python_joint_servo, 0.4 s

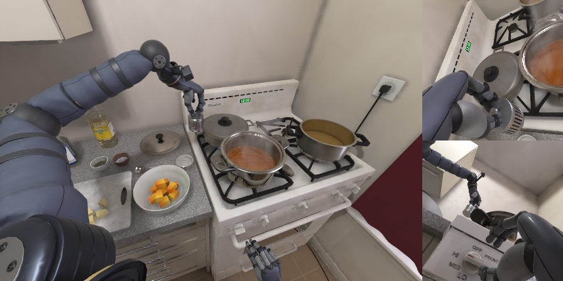R joints 21 16 -86 54 34 83 0, 382 48 821, 50 86 1, 1 -2 100, 35, tips 15 22 125, 23 72 125, 6 72 125, -10 40 66, -21 39 60. L joints 108 74 -87 103 88 -74 19, 533 371 1194, 0 -1 -100, -98 20 0, 6, tips 14 -39 124, 23 -59 125, 6 -63 125, -10 -43 56, -22 -42 51. Torso joints 749. Base. Head 32 38. Camera 124 46 1474, 67 42 -61, 53 -85 0
right.servo_j([0.366, 0.285, -1.496, 0.941, 0.599, 1.457, 0.003])
right.gripper.move(0.035)
right.move_thumb(0.015, 0.022, 0.125)
right.move_index(0.023, 0.072, 0.125)
right.move_middle(0.006, 0.072, 0.125)
right.move_ring(-0.010, 0.040, 0.066)
right.move_little(-0.021, 0.039, 0.060)
left.servo_j([1.891, 1.299, -1.516, 1.798, 1.542, -1.289, 0.329])
left.gripper.move(0.006)
left.move_thumb(0.014, -0.039, 0.124)
left.move_index(0.023, -0.059, 0.125)
left.move_middle(0.006, -0.063, 0.125)
left.move_ring(-0.010, -0.043, 0.056)
left.move_little(-0.022, -0.042, 0.051)
torso.move(0.749)
base.move(0.000, 0.000, 0.000)
head.move(0.558, 0.662)

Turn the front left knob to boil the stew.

right.servo_j([0.366, 0.286, -1.496, 0.942, 0.599, 1.457, 0.003])
right.move_thumb(0.016, 0.022, 0.125)
right.move_ring(-0.010, 0.041, 0.066)
left.servo_j([1.892, 1.299, -1.515, 1.798, 1.542, -1.290, 0.330])
left.gripper.move(0.000)
left.move_thumb(0.017, -0.058, 0.116)
left.move_index(0.021, -0.049, 0.121)
left.move_middle(0.006, -0.052, 0.120)
left.move_little(-0.021, -0.041, 0.051)
